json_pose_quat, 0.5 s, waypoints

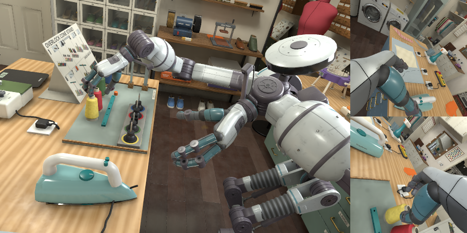R 904 28 1037, 33 -6 -94, 68 70 20, 60, tips 21 18 153, 34 98 155, 9 98 155. L 603 433 1163, 89 -13 -43, -4 -97 22, 119, tips 21 14 152, 30 -130 154, 6 -130 154. Base. Camera 684 951 1523, -9 -85 -51, -98 0 18
{"right": {"position": [0.904, 0.028, 1.037], "rotation": [0.166, 0.383, 0.908, 0.039], "gripper": 0.060, "thumb": [0.021, 0.018, 0.153], "index": [0.034, 0.098, 0.155], "middle": [0.009, 0.098, 0.155]}, "left": {"position": [0.603, 0.433, 1.163], "rotation": [0.106, 0.844, 0.044, 0.524], "gripper": 0.119, "thumb": [0.021, 0.014, 0.152], "index": [0.030, -0.130, 0.154], "middle": [0.006, -0.130, 0.154]}, "base": [0.000, 0.000, 0.000]}

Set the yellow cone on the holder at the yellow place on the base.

{"right": {"position": [0.933, 0.008, 1.039], "rotation": [0.178, 0.410, 0.893, 0.049], "thumb": [0.021, 0.017, 0.153], "index": [0.033, 0.099, 0.155], "middle": [0.009, 0.099, 0.155]}, "left": {"position": [0.603, 0.434, 1.163]}}
